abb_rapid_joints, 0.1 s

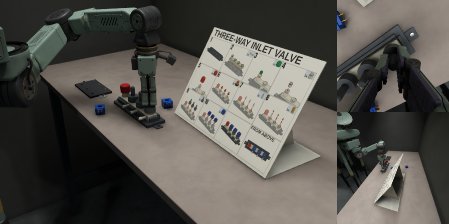R joints -51 102 74 122 71 97 -38, 606 -78 932, 0 0 -100, -57 -82 0, 12. Torso joints 619. Base. Camera 85 -993 1391, 49 76 -44, 83 -55 -2
MoveAbsJ [-51.2,101.8,73.7,121.6,71.3,97.5,-38.3], vmax, fine, tool0;
g_MoveTo 11.6;
Set_torso [618.9];
Set_base [0.0,0.0,0.0];

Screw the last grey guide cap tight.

MoveAbsJ [-50.9,101.0,73.4,121.7,71.9,98.0,-10.2], vmax, fine, tool0;
g_MoveTo 0.0;
Set_base [0.2,0.0,0.0];
